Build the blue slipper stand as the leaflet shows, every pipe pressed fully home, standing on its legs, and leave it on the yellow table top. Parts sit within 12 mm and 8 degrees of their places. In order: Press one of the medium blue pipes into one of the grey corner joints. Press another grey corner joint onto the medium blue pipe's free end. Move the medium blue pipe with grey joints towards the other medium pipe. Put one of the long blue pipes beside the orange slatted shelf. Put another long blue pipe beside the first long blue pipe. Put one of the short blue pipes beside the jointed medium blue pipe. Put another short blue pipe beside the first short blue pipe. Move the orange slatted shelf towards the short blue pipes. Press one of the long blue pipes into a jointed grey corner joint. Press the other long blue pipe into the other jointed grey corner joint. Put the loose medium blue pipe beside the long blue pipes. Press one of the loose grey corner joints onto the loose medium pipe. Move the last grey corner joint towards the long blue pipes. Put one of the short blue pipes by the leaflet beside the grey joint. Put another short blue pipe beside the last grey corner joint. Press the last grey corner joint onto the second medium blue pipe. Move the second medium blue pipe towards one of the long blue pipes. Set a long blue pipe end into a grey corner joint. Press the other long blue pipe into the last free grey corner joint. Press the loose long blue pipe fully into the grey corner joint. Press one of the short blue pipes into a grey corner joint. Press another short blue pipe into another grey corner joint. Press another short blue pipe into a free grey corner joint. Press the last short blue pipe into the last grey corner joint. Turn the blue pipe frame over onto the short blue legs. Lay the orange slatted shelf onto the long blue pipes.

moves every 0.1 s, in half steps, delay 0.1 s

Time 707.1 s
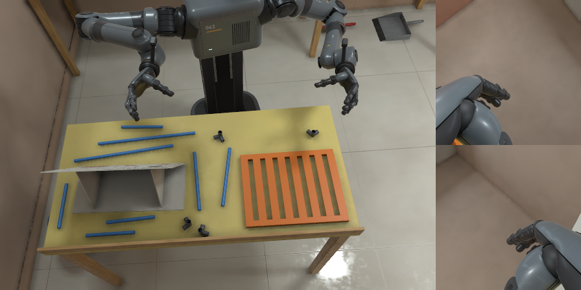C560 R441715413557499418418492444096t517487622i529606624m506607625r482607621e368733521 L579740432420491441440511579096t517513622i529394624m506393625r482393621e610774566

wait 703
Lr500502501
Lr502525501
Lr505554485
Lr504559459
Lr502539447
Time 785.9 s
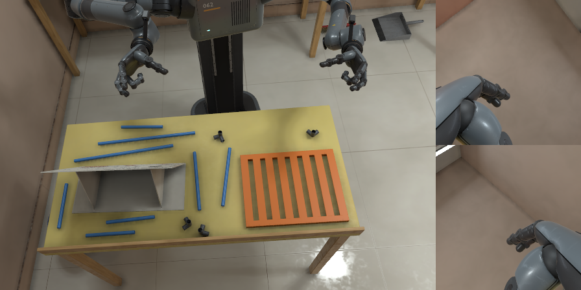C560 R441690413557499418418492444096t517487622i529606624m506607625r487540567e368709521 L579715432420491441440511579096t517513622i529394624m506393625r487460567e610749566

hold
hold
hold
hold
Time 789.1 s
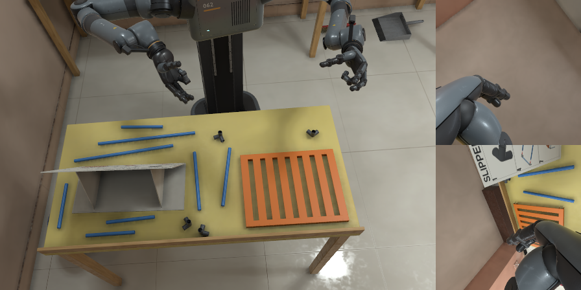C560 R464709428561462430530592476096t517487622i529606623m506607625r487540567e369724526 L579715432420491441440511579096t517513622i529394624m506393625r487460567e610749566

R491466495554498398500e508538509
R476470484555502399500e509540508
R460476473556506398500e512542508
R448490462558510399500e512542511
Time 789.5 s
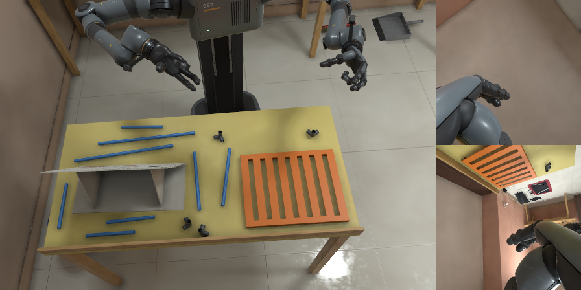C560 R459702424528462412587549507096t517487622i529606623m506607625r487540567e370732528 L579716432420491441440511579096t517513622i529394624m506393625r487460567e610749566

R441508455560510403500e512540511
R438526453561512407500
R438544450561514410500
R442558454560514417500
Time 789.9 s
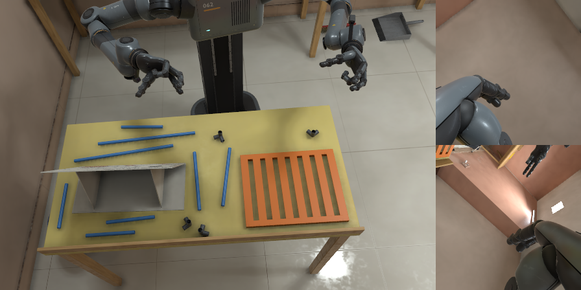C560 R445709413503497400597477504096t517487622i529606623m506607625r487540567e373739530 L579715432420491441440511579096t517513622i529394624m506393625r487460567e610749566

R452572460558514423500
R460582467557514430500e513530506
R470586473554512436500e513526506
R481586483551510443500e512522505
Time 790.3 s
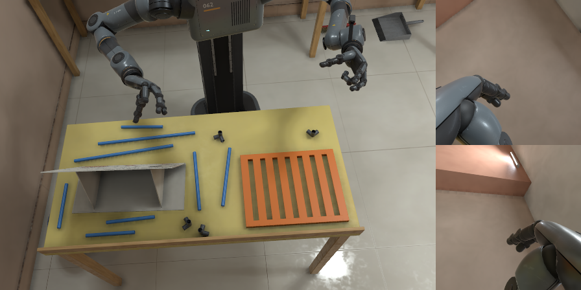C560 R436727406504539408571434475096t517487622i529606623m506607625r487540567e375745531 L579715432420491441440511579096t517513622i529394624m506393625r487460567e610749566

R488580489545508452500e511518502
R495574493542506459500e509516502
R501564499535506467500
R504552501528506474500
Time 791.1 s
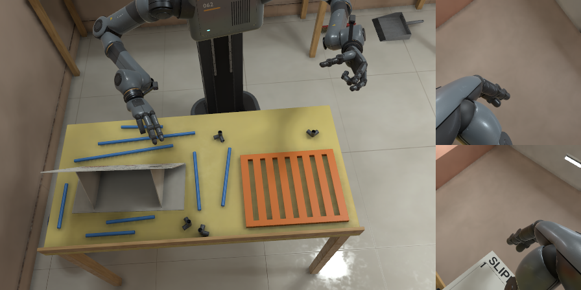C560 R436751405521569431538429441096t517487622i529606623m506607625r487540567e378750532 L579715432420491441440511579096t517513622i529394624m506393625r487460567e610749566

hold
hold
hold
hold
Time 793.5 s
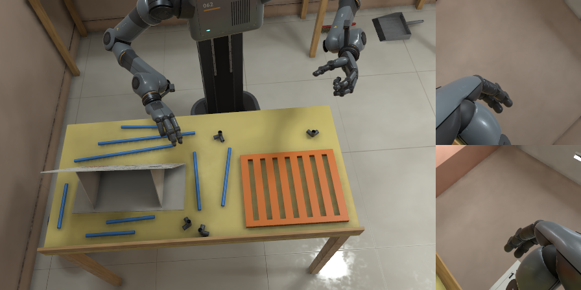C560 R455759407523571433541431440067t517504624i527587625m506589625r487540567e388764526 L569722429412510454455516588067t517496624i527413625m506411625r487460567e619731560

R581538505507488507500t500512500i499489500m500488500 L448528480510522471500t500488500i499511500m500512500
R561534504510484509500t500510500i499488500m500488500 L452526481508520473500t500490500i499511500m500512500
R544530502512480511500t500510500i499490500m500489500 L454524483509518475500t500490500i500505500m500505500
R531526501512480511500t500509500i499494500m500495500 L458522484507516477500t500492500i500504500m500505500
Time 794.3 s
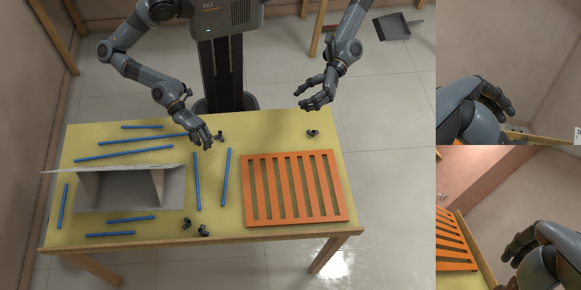C560 R474772409525584451564448444029t517522624i525567624m506569624r487540566e382754507 L551733423412544479485516598035t517480624i526429625m506428624r487460567e622703539

R524522500512482511500t501512498i500496499m500495499r500500498 L464520486506514481500t500499500i500499500m500499500r500500499
R525522499513480512500t500501500i500502500m500501500r500500499 L461520487507516480500m500498500
R530526500515476513500i500503501m500501501r500500501e498450436 L454526486509518475500t499506501r500500501
R534532501518474516500t499495501m500503501e504448429 L447532485508520473500
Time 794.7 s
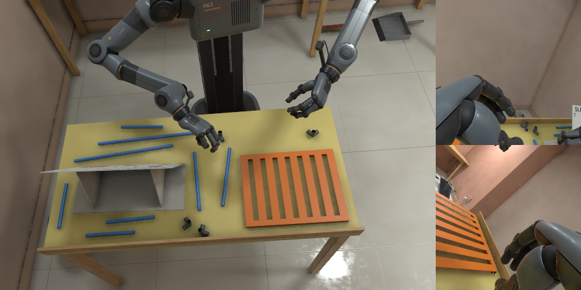C560 R480777409523590463577460450026t517526623i525569624m506569624r487540566e380744494 L543738421418557492499513599033t517478624i526428625m506428624r487460566e620696527

R537534501518472519500r500500501 L443538492504522471500
R535534499518472519500 L444542503500522470500
R537534501518472516500 L443546516497522470500
R538534502518472516500 L442550526491522471500
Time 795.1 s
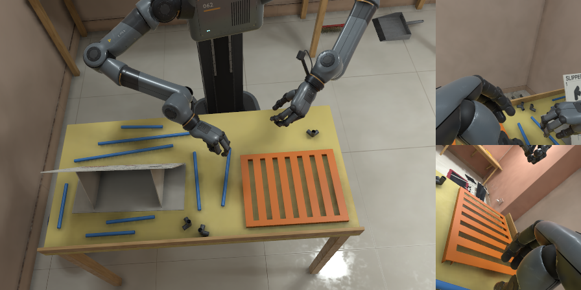C560 R487786410516597479590478462029t517524624i526570625m506570625r487540567e384736479 L531748421432573504517510598034t517479624i526428625m506428624r487460566e615690514

R538534502518472519500 L441554530488522471500
R537532501518472519500 L439556532490522472500
R534530501516474515500 L439556532490522472500
R528526501515478513500 L441554530490522472500
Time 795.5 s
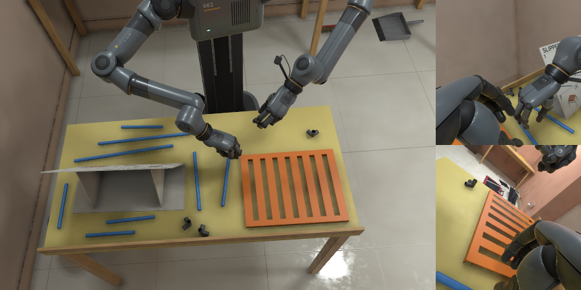C560 R494793410505600494598494480029t517524624i526570625m506570625r487540567e395735467 L519761428450586508535512593034t517479624i526428625m506428624r487460566e609686504

R521518503510486509500 L438554533488522471500
R514510502506492505500 L438554533488522471500
L440556535490522472500
L440556535490522472500
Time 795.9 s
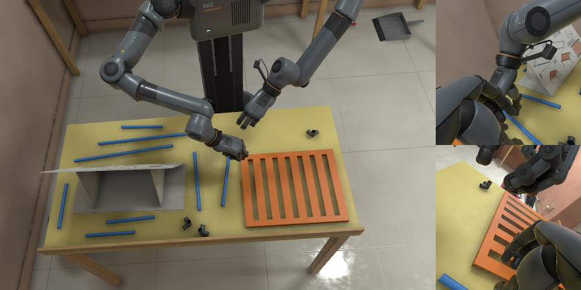C560 R497796411500600500599500487029t517524624i526570625m506570625r487540567e401737462 L507773435471595507553510584034t517479624i526428625m506428624r487460566e595679490

L438556533490522472500
L438556533490522472500
L446550530489520474500e391480457
L455542527490516478500
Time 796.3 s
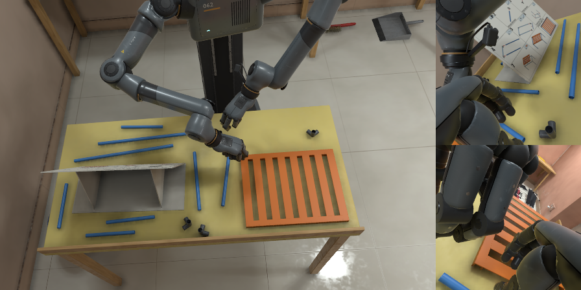C560 R497796411500600500599500487029t517524624i526570625m506570625r487540567e401736463 L495785442492600503567504574034t517479624i526428625m506428624r487460566e572673479

L467530519495512485500
L481520512497508492500
L492508506498504496500
hold
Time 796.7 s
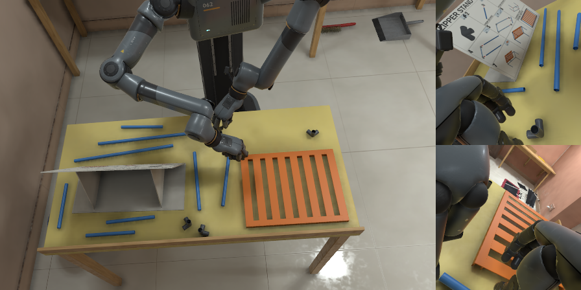C560 R497796411500600500599500487029t517524624i526570625m506570625r487540567e401736463 L490790444500600500572500570034t517479624i526428625m506428624r487460566e561672476

hold
hold
hold
hold
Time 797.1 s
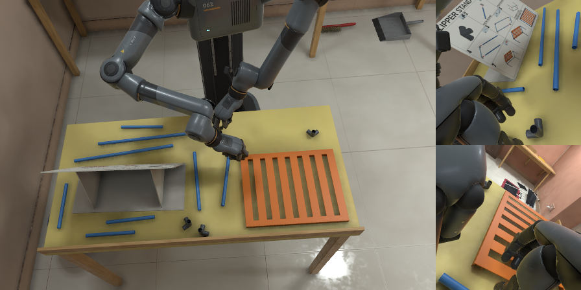C560 R497796411500600500599500487029t517524624i526570625m506570625r487540567e401736463 L490790445500600500572500570034t517479624i526428625m506428624r487460566e561672476

hold
hold
hold
hold
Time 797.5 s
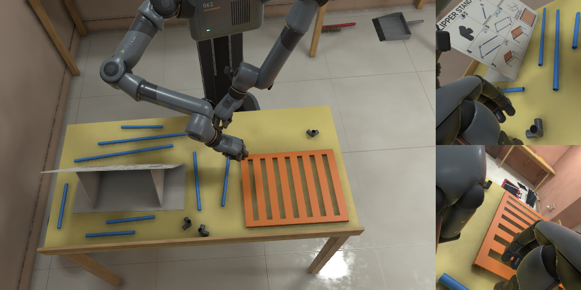C560 R497796411500600500599500487029t517524624i526570625m506570625r487540567e401736463 L490790445500600500572500570034t517479624i526428625m506428624r487460566e561672476

hold
hold
hold
hold
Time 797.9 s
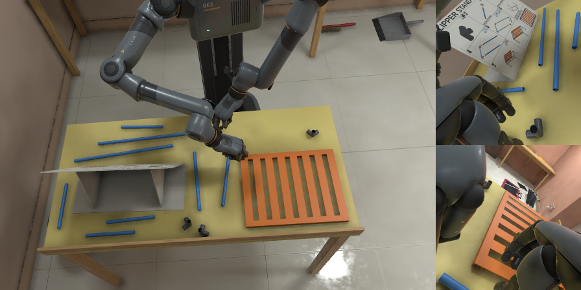C560 R497796411500600500599500487029t517524624i526570625m506570625r487540567e401736463 L490790445500600500572500570034t517479624i526428625m506428624r487460566e561672476

hold
hold
hold
hold
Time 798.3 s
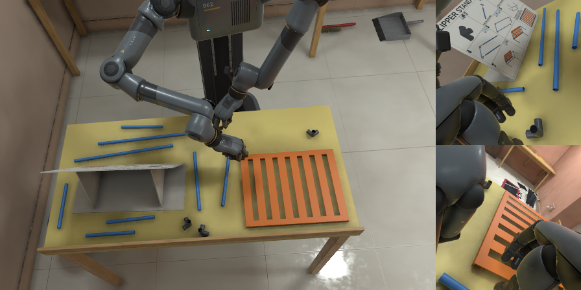C560 R497796411500600500599500487029t517524624i526570625m506570625r487540567e401736463 L490790445500600500572500570034t517479624i526428625m506428624r487460566e561672476

hold
hold
hold
hold
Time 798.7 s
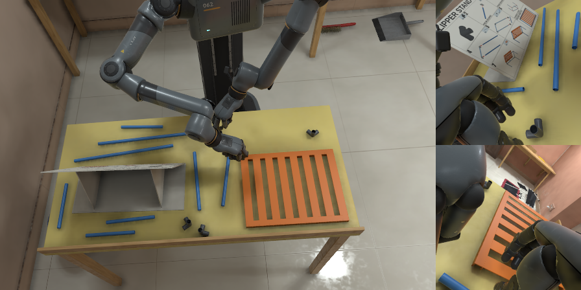C560 R497796411500600500599500487029t517524624i526570625m506570625r487540567e401736463 L490790445500600500572500570034t517479624i526428625m506428624r487460566e561672476

hold
hold
hold
hold
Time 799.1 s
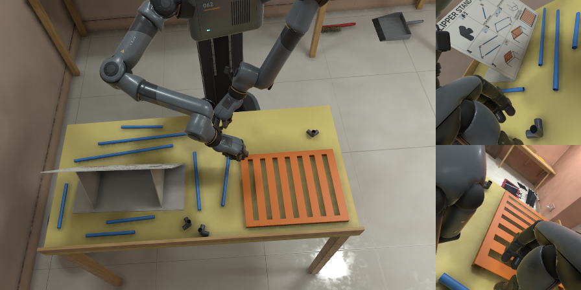C560 R497796411500600500599500487029t517524624i526570625m506570625r487540567e401736463 L490790445500600500572500570034t517479624i526428625m506428624r487460566e561672476

hold
hold
hold
hold
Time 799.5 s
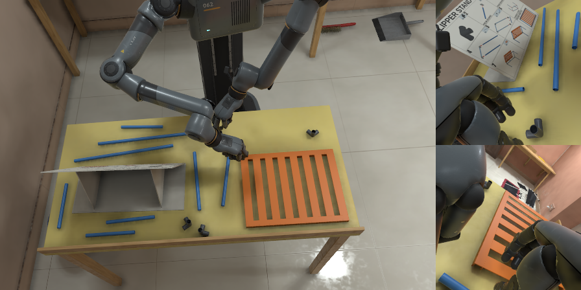C560 R497796411500600500599500487029t517524624i526570625m506570625r487540567e401736463 L490790445500600500572500570034t517479624i526428625m506428624r487460566e561672476

hold
hold
hold
hold
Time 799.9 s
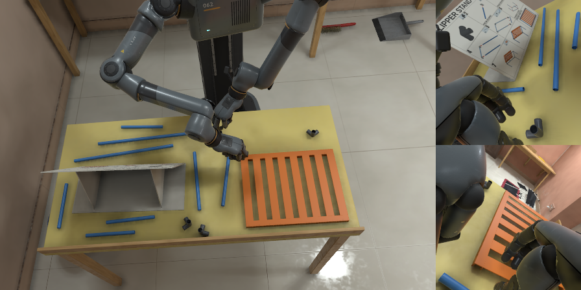C560 R497796411500600500599500487029t517524624i526570625m506570625r487540567e401736463 L490790445500600500572500570034t517479624i526428625m506428624r487460566e561672476

hold
hold
hold
hold
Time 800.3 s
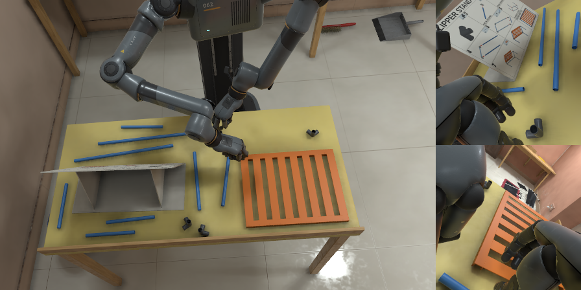C560 R497796411500600500599500487029t517524624i526570625m506570625r487540567e401736463 L490790445500600500572500570034t517479624i526428625m506428624r487460566e561672476

hold
hold
hold
hold
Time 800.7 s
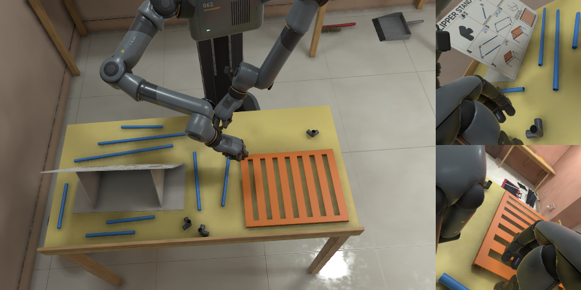C560 R497796411500600500599500487029t517524624i526570625m506570625r487540567e401736463 L490790445500600500572500570034t517479624i526428625m506428624r487460566e561672476

hold
hold
hold
R497506500 L499502501
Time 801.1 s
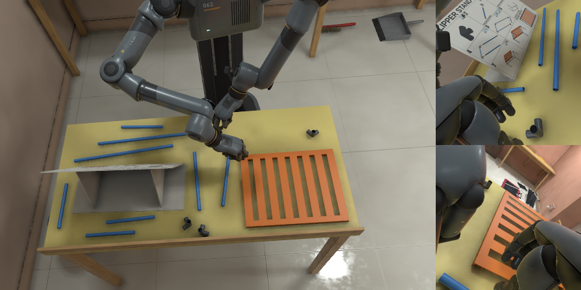C560 R497796411500600500599500487029t517524624i526570625m506570625r487540567e401736463 L490790445500600500572500570034t517479624i526428625m506428624r487460566e561672476

R493514499 L497506500
R484528499 L494510500
R479540500 L493512502
R477546498 L490516502
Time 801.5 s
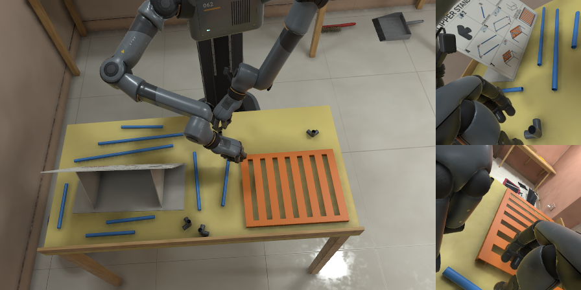C560 R494801411500600500599500487029t517524624i526570625m506570625r487540567e400738464 L489792445500600500572500570034t517479624i526428625m506428624r487460566e560674475

R480546498 L490518502
R487544499 L490520502
R493540499 L492520500
R497534500 L492518500
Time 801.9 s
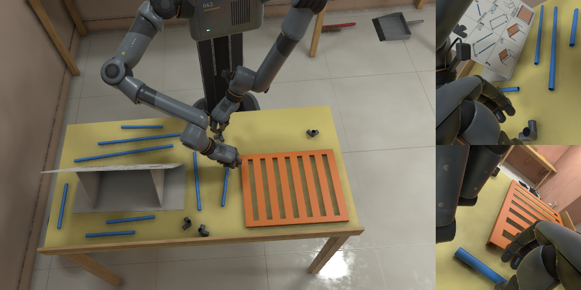C560 R491811410501600500599499487029t517524624i526570625m506570625r487540567e400742466 L487796445500600500572500570034t517479624i526428625m506428624r487460566e558678473

R499526499499502501500 L493514502
R500516500 L495510503500502500500
R500510500500500500500 L496506502
hold
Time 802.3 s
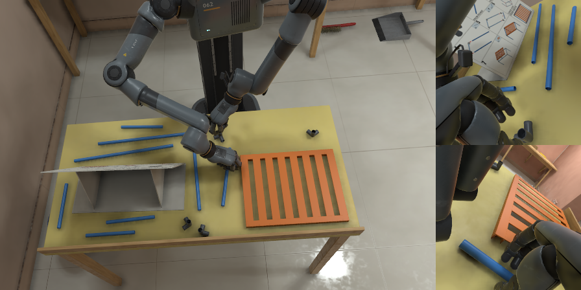C560 R491814410500600500599500487030t517524624i526570625m506570625r487540567e401743466 L486799445500600500572500569034t517479624i526428625m506428624r487460566e557680472

hold
hold
hold
R499508501
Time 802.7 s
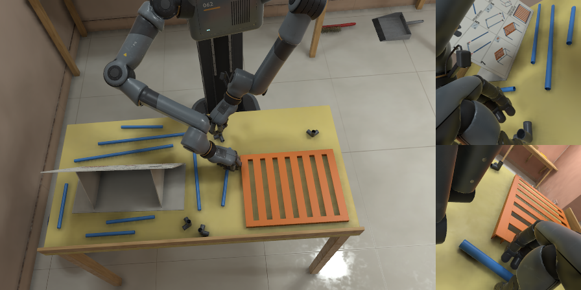C560 R491814410500600500599500487030t517524624i526570625m506570625r487540567e401743466 L486799445500600500572500569034t517479624i526428625m506428624r487460566e557680472

hold
hold
hold
hold
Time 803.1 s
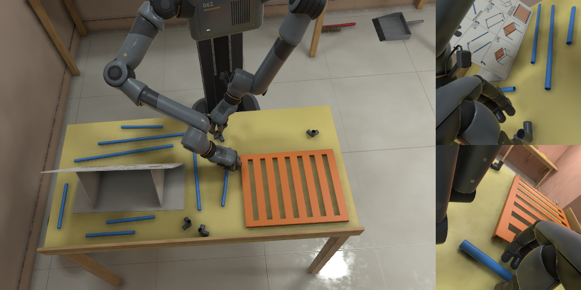C560 R491814410500600500599500487030t517524624i526570625m506570625r487540567e401743466 L486799445500600500572500569034t517479624i526428625m506428624r487460566e557680472

hold
hold
Rt501501500
hold
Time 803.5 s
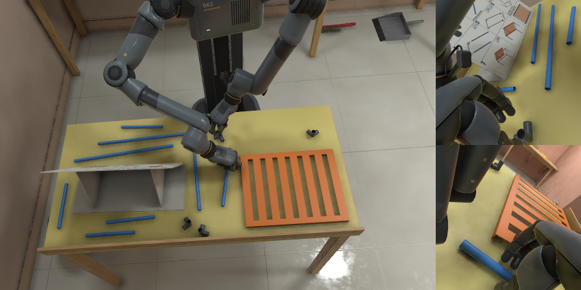C560 R491814410500600500599500487030t517524624i526570625m506570625r487540567e401743466 L486799445500600500572500569034t517479624i526428625m506428624r487460566e557680472

hold
L501502499
hold
R500506500 L501508499
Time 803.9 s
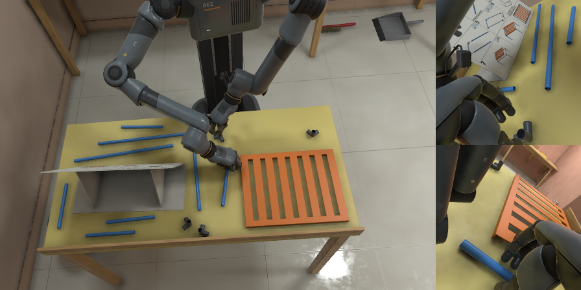C560 R491814410500600500599500487029t517524623i526570625m506570625r487540567e401743466 L486799445500600500572500569034t517479624i526428625m506428624r487460566e557680472

Rt500503500i500496500m500497500 L500514500
Rt500505500i499494500m500495500 L499524499
Ri499494500m500495500 L500530497e492526491
Rt500506500i499494500m500495500 L501532499
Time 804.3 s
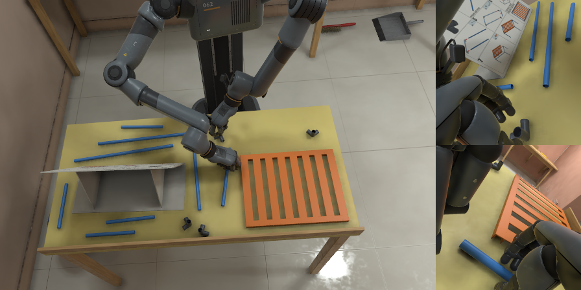C560 R491814410500600500599500487024t517525624i525565625m506565625r487540567e401743466 L486803445500600500572500569034t517479624i526428625m506428624r487460566e556684470

R500506500i499494500m500495500 L501530499
Rt500506500i499494500m500495500 L501522499
Rt500507500i499493500m500495500 L501512499
Rt500508499i499493499m500495500 L501506499
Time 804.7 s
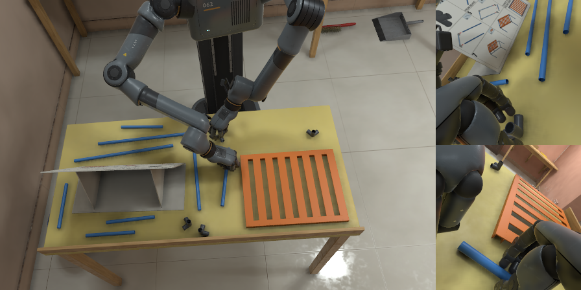C560 R491814410500600500599500487016t517526625i524557625m506559625r487540567e401743466 L486808445500600500572500569034t517479624i526428625m506428624r487460566e556689469

Rt500510499i499494499m500495500
Rt500508499i500497500m500495500
Rt500505499i500499500 Lt500495500i500503500m500503500
Rt501513497i500495498m500497498r500500499 Lt500493500i500505500m500504500
